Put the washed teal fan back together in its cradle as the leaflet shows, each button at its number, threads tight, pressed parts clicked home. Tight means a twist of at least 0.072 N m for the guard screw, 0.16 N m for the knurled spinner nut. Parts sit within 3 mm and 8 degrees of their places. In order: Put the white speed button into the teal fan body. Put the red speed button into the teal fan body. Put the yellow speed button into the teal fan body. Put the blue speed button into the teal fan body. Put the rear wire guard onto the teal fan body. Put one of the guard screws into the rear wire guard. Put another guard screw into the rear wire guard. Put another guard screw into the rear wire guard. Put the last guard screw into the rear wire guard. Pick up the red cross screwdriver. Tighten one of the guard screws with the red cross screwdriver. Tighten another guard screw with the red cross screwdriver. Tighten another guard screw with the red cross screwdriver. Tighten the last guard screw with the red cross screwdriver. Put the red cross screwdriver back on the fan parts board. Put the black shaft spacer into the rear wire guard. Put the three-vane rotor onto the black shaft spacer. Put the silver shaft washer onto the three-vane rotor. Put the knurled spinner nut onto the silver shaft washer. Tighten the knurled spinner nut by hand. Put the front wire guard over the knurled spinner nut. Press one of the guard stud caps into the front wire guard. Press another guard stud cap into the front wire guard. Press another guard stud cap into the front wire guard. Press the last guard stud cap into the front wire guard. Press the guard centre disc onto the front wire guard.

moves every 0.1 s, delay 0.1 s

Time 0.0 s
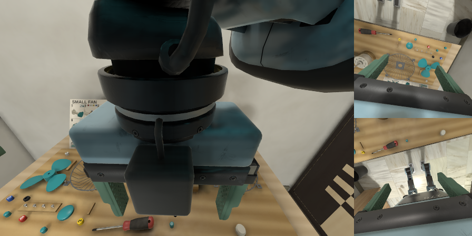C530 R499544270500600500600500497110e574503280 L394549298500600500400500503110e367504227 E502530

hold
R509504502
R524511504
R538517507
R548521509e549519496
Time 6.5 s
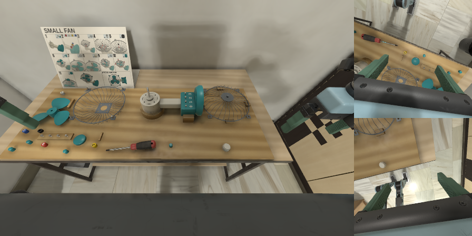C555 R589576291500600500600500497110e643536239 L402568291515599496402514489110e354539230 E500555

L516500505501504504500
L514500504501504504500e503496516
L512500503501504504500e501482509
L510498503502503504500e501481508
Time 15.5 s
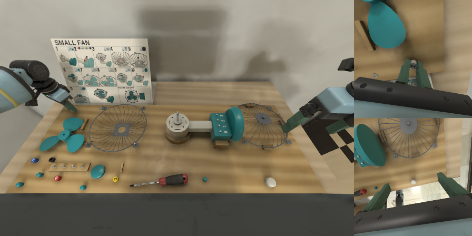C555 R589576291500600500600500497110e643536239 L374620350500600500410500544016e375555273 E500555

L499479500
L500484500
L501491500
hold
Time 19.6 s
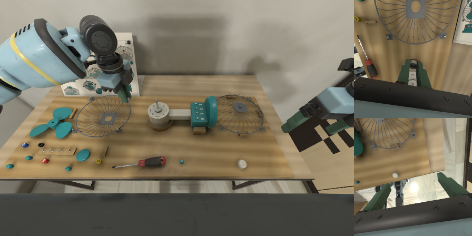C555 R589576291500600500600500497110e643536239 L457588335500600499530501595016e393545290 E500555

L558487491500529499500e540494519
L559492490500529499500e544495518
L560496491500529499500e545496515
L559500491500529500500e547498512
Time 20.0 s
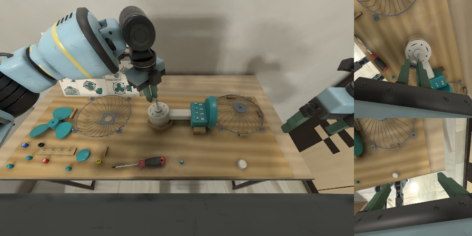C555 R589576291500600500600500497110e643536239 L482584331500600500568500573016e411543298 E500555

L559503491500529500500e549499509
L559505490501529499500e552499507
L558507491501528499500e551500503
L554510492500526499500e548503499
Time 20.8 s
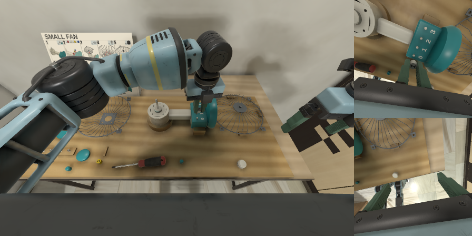C555 R589576291500600500600500497110e643536239 L522595324500600499599501513016e449545301 E500555

L500513500
L499505500
hold
hold
hold
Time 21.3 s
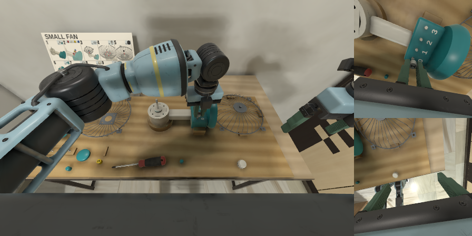C555 R589576291500600500600500497110e643536239 L522600324500600500599500513016e449548301 E500555

L500501502
L500501504
L500502505
L500502506
L500502506
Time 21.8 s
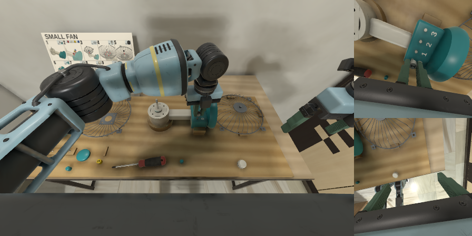C555 R589576291500600500600500497110e643536239 L522600326500600499599500513016e450549301 E500555

L500502505
L500502505
L500502505
L500502505
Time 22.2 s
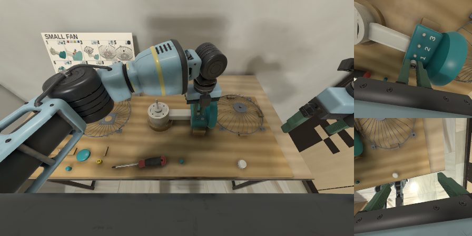C555 R589576291500600500600500497110e643536239 L522601328500600499599500513016e450549300 E500555

L500502506
L500502506
L500502504
L499504502
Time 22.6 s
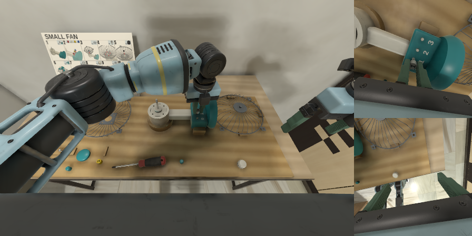C555 R589576291500600500600500497110e643536239 L522602330500600499599500513016e452549300 E500555

L500505501
L500506501
L500505500
L500505500
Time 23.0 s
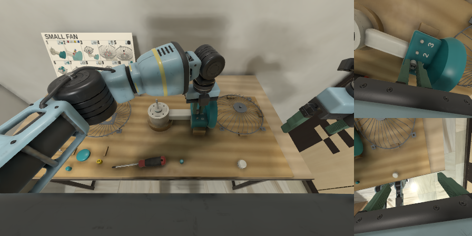C555 R589576291500600500600500497110e643536239 L522604331500600499599500513016e452550300 E500555

L500505500
L500506500
L500505500
L500500500
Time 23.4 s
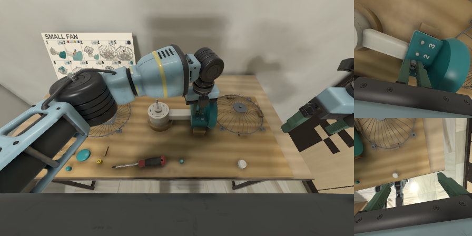C555 R589576291500600500600500497110e643536239 L522606331500600500599500513016e452551300 E500555

hold
hold
hold
hold
hold
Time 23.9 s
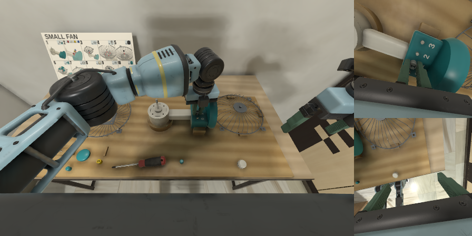C555 R589576291500600500600500497110e643536239 L522606331500600500599500513016e452551300 E500555

L500502500
L500504500
L500506500
L500508500
L500510500
L500511500
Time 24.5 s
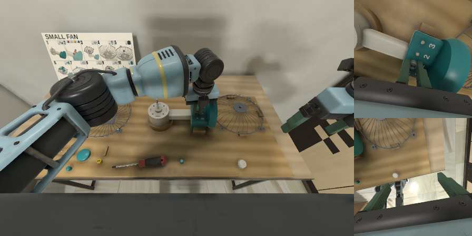C555 R589576291500600500600500497110e643536239 L522606331500600500599500513016e452551300 E500555

L500513500
L500515500
hold
hold
hold
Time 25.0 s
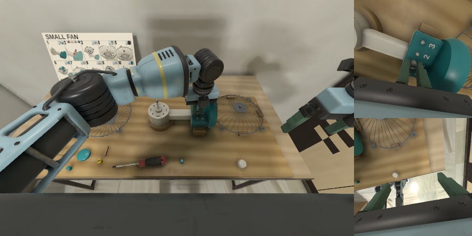C555 R589576291500600500600500497110e643536239 L523606332500600500599500513016e452552300 E500555

L500509500
L500503500
L500500500
L500497500
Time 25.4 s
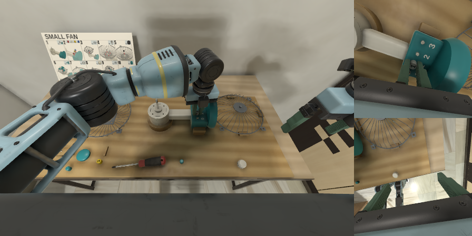C555 R589576291500600500600500497110e643536239 L522606331500600500599500513016e452552300 E500555

hold
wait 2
L500500500
hold
hold
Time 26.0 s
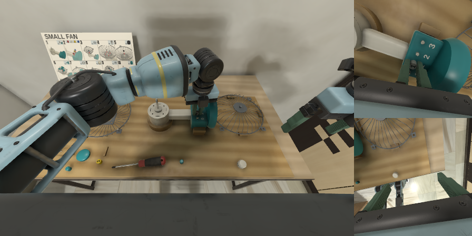C555 R589576291500600500600500497110e643536239 L522606331500600499599500513016e452552300 E500555

hold
L500500500500500500500
hold
hold
hold
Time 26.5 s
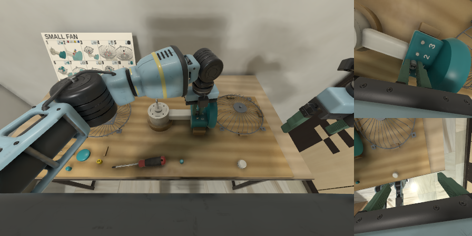C555 R589576291500600500600500497110e643536239 L522606331500600499599500513016e452552300 E500555

L500500500500500500512
hold
hold
hold
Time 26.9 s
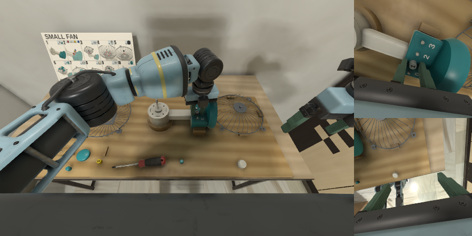C555 R589576291500600500600500497110e643536239 L522606331501600499599499513028e451552300 E500555

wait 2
L500489500
L500476500
L497463499
L490458497
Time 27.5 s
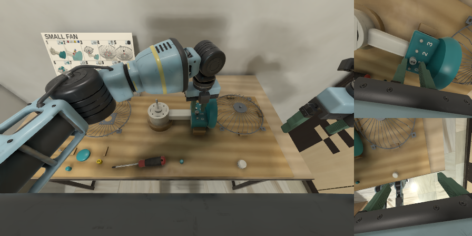C555 R589576291500600500600500497110e643536239 L522599331500600499599500513028e451549300 E500555

L473471492500501501500
L455489486500501501505e451497503
L445503483e441504500
L443509482
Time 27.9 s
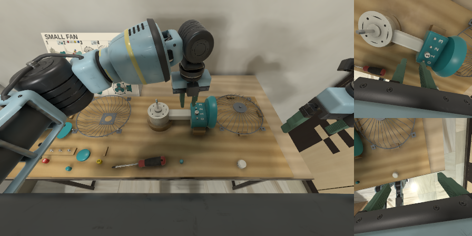C555 R589576291500600500600500497110e643536239 L508589327500600500599500513033e439545302 E500555

L444512481
L444512481
L443512481
L444512482e444505477
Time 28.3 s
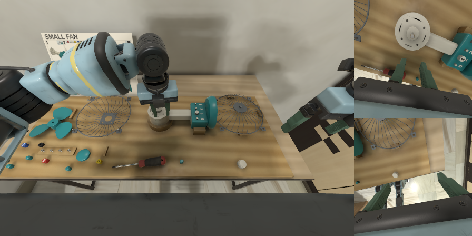C555 R589576291500600500600500497110e643536239 L484594319500600500599500512033e414549298 E500555

L444512482
L444511482
L444511482
L444511482
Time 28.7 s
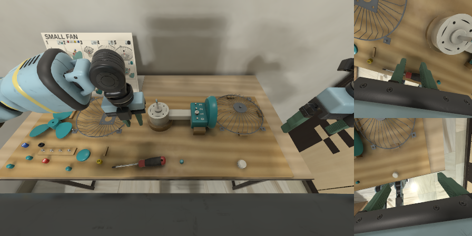C555 R589576291500600500600500497110e643536239 L463598313500600500599500513033e391551287 E500555

L445511482
L445511482
L445510482
L445510482e465488447
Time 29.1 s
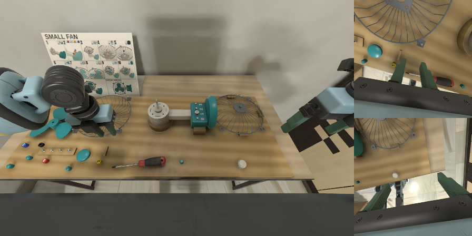C555 R589576291500600500600500497110e643536239 L436603305500600500599500512033e371551269 E500555

L445510482500499500500
L445510483
L445511483
L445511483
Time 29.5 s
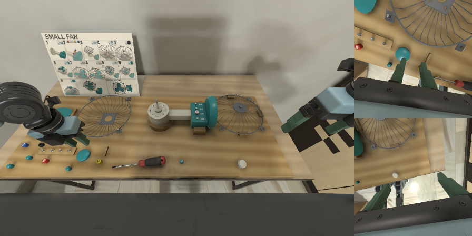C555 R589576291500600500600500497110e643536239 L412607297500600500599500513033e358547246 E500555

L445510482500500500500
L447509483
L453509485
L460508488
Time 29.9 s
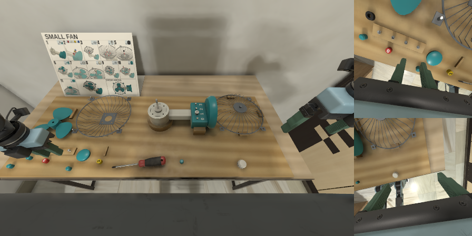C555 R589576291500600500600500497110e643536239 L389612290500600500599500513033e354541225 E500555

L467506490
L474505491
L485503495
L495501499
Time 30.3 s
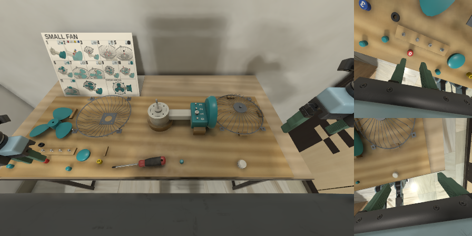C555 R589576291500600500600500497110e643536239 L376614286500600500599500513033e353537216 E500555

hold
hold
hold
L499501501500487500493
L499502502500473500500
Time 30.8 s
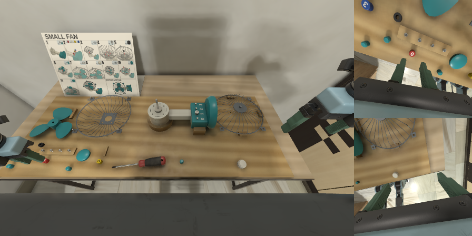C555 R589576291500600500600500497110e643536239 L375614286500600500599500515033e353537216 E500555

L499503503500464500500
L498504503500460500500
L498505503500458500500
L498506504500458500500e499505504
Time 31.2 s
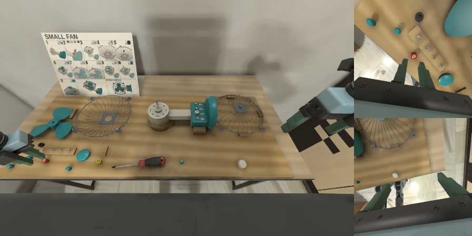C555 R589576291500600500600500497110e643536239 L374616287500600500577500564026e353537217 E500555

L498511504500460500500e499506505
L498515503500465500500e500505507
L499516501500478500500e500503506
L500515500e500503505
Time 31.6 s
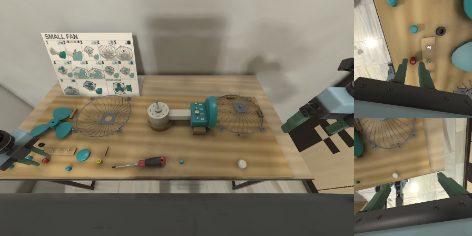C555 R589576291500600500600500497110e643536239 L373621289500600500532500595026e353539219 E500555

L500509500500499500500e500502503
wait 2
L500500500
hold
L500502500
L500505500
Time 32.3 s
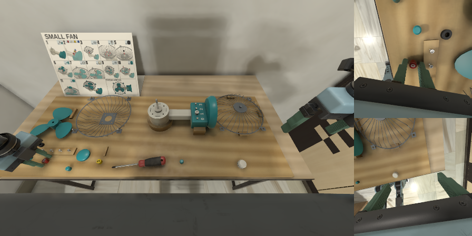C555 R589576291500600500600500497110e643536239 L374624289500600500530500596026e353540220 E500555

L500500500
hold
hold
hold
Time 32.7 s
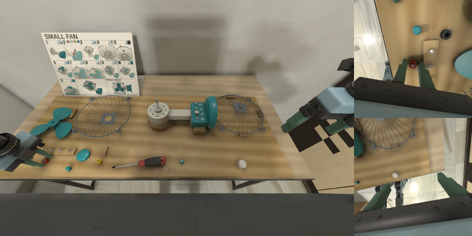C555 R589576291500600500600500497110e643536239 L374624289500600500530500596026e353539220 E500555

hold
hold
L499496500
L498493499500499501474
L498495499
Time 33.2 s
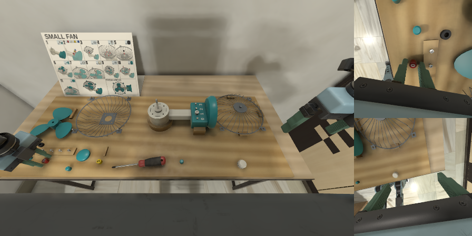C555 R589576291500600500600500497110e643536239 L373623289500600500529500596026e353539220 E500555

hold
hold
hold
hold
L500500501500500500526
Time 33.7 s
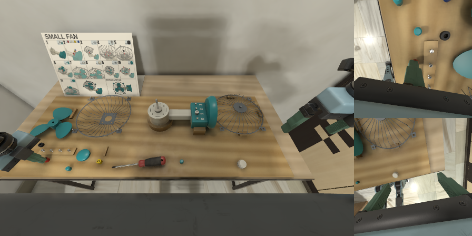C555 R589576291500600500600500497110e643536239 L373622289499600500529500596000e353539219 E500555

hold
hold
hold
hold
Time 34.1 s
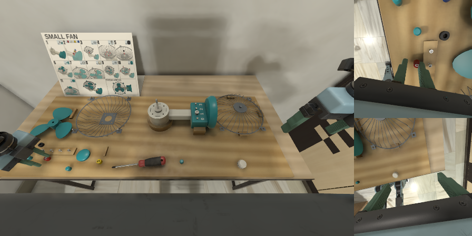C555 R589576291500600500600500497110e643536239 L373622289499600500529500596026e353539219 E500555

hold
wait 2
L500491500
L501482500
L504479502
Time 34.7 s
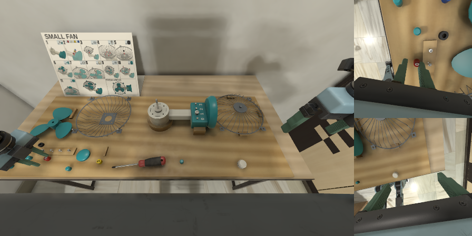C555 R589576291500600500600500497110e643536239 L373619289499600500529500596026e353539219 E500555

L507483503
L507487503
L506490503
L504494502
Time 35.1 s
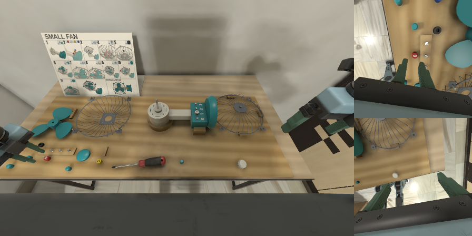C555 R589576291500600500600500497110e643536239 L375613290499600500529500596026e353538218 E500555

hold
hold
hold
L497507501500499500500
L494514502500498499500
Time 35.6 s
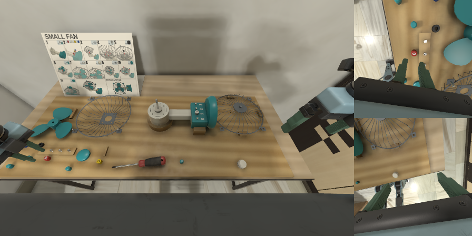C555 R589576291500600500600500497110e643536239 L376612290499600500529500596026e353538219 E500555

L493519502500497499500
L494520502500497500500
L497517501
L499513500
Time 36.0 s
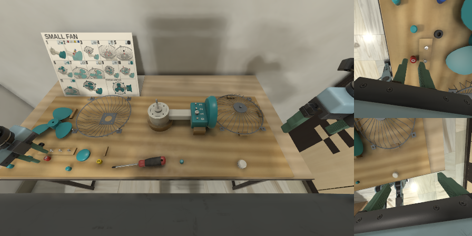C555 R589576291500600500600500497110e643536239 L374619291500600500525500597026e353539221 E500555

L500507500
hold
hold
hold
L500500500499500500474
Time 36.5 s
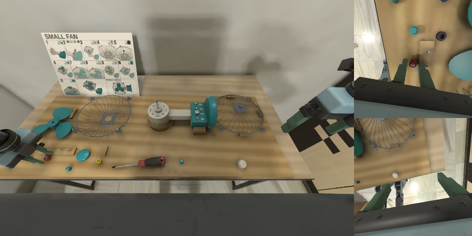C555 R589576291500600500600500497110e643536239 L374622291500600500525500597026e353540222 E500555

hold
hold
hold
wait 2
L500490500
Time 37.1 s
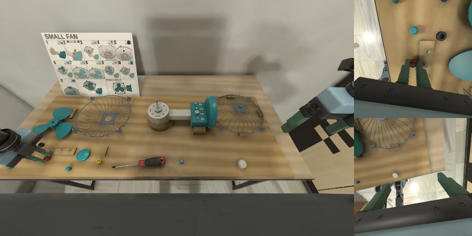C555 R589576291500600500600500497110e643536239 L373622291500600499525501597015e353540222 E500555

L503481500
L521482504500506500500
L541489509500512500500
L553492512500516500500
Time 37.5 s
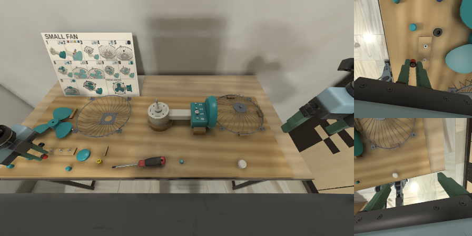C555 R589576291500600500600500497110e643536239 L375617291500600500525500597015e353540222 E500555

L557491513500517500500
L558491513500518500500
L558491512500518500500e511513545
L557491513500517499500e514511546
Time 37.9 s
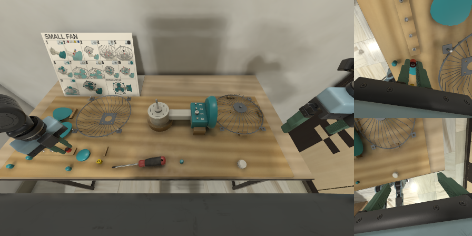C555 R589576291500600500600500497110e643536239 L401613297500600500551500586015e355546236 E500555

L557491513500517499500e519511549
L558491512500517500500e524512551
L558491512500517500500e529510552
L558491513500517500500
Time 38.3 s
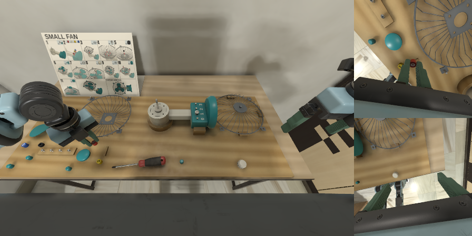C555 R589576291500600500600500497110e643536239 L423610301500600500569500572015e364551257 E500555

L558491513500518500500
L558490513500518499500
L558491513500517499500
L558491513500517499500e548498539
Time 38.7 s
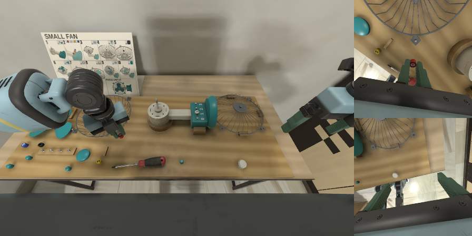C555 R589576291500600500600500497110e643536239 L451605307500600499587501549015e380554278 E500555

L558491513500517500500
L558491513501517500500
L558491512501518499500
L557491513500518499500
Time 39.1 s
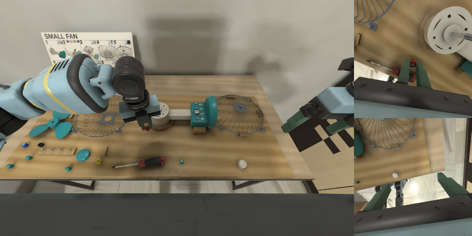C555 R589575291500600500600500497110e643536239 L474601312499600499596501529015e403553294 E500555

L558491513500517500500
L557491512501516500500e556489513
L554491512501516499500e553488508
L549493511500515499500
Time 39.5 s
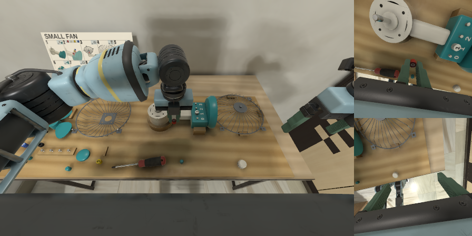C555 R589575291500600500600500497110e643536239 L499597317499600499600501503015e427550301 E500555

L541496510500512499500
L529503507501509499500
L517508505501505500500
L507507502500502500500
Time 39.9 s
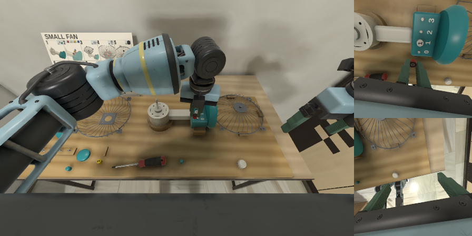C555 R589576291500600500600500497110e643536239 L519596321500600500598500481015e445548301 E500555

L502503501
hold
L500500500
hold
L500502501
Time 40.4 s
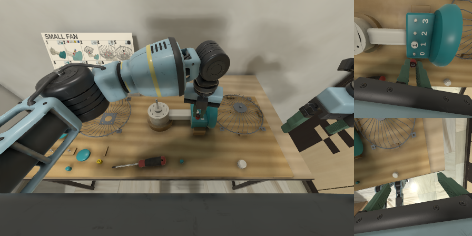C555 R589576291500600500600500497110e643536239 L521597322500600500598500479015e447548301 E500555

L500504503
L501505503500501500500
L501505503
L501505503
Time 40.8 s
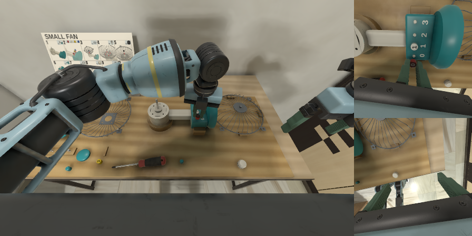C555 R589576291500600500600500497110e643536239 L522599323500600500598500478015e448549301 E500555

L500504504
L500504504
L501505502
L501505501
